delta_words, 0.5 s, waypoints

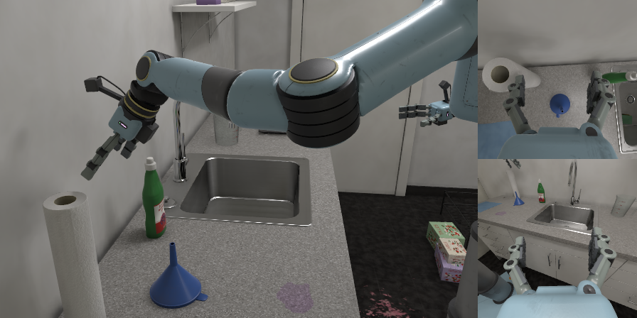R 583 407 1393, -96 15 -22, -23 -3 97, 104. L -269 314 768, -58 80 16, 24 -2 97, 104. Camera 1537, 0 37 93, 100 1 0

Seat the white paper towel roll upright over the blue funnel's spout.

L left 48 up 12 near 111 ccw 19
